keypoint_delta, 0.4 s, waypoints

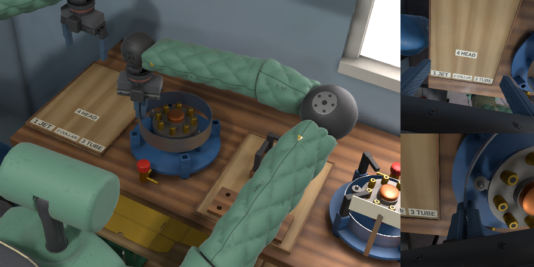R -115 1076 1213, 0 100 0, 99 0 -15, 3. L -269 966 1347, 0 100 0, 86 0 -52, 110. Camera 1188, 3 69 73, 100 -4 0

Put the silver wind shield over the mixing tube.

R500510500506500499497500500 L500500500
